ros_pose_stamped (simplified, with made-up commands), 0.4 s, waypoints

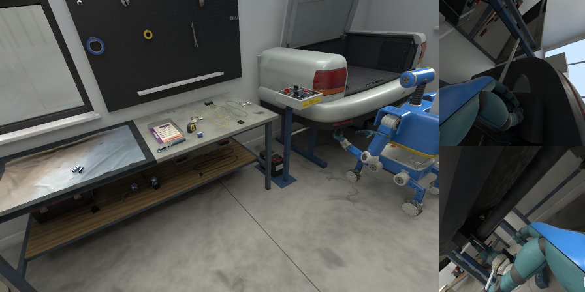R 346 46 98, 12 99 1, 99 -12 0, 96, tips 15 -12 123, 21 106 124, 4 106 125. L 453 246 190, 0 1 100, -71 -70 1, 12, tips 17 -32 124, 24 -59 124, 6 -59 124. Base. Camera -696 2000 1262, 77 -37 -52, -48 -87 -10
right_pose: {position: {x: 0.3463, y: 0.0462, z: 0.0975}, orientation: {x: -0.528, y: -0.467, z: -0.529, w: 0.472}}
right_gripper: {position: 0.0960}
right_thumb: {thumb_x: 0.0149, thumb_y: -0.0124, thumb_z: 0.1227}
right_index: {index_x: 0.0212, index_y: 0.1059, index_z: 0.1237}
right_middle: {middle_x: 0.0038, middle_y: 0.1061, middle_z: 0.1255}
left_pose: {position: {x: 0.4528, y: 0.2457, z: 0.1898}, orientation: {x: 0.000, y: 0.005, z: 0.922, w: 0.386}}
left_gripper: {position: 0.0123}
left_thumb: {thumb_x: 0.0172, thumb_y: -0.0317, thumb_z: 0.1239}
left_index: {index_x: 0.0235, index_y: -0.0587, index_z: 0.1244}
left_middle: {middle_x: 0.0062, middle_y: -0.0594, middle_z: 0.1239}
base: {forward: 0.0000, left: 0.0000, turn_left: 0.000}

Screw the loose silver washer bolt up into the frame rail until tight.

right_pose: {position: {x: 0.3461, y: 0.0465, z: 0.0976}, orientation: {x: -0.529, y: -0.468, z: -0.529, w: 0.471}}
right_index: {index_x: 0.0212, index_y: 0.1063, index_z: 0.1248}
left_pose: {position: {x: 0.4514, y: 0.2452, z: 0.1892}, orientation: {x: -0.001, y: 0.007, z: 0.617, w: 0.787}}
left_gripper: {position: 0.0000}
left_thumb: {thumb_x: 0.0169, thumb_y: -0.0455, thumb_z: 0.1196}
left_index: {index_x: 0.0225, index_y: -0.0544, index_z: 0.1236}
left_middle: {middle_x: 0.0062, middle_y: -0.0550, middle_z: 0.1225}
base: {forward: -0.0001, left: -0.0001, turn_left: 0.000}
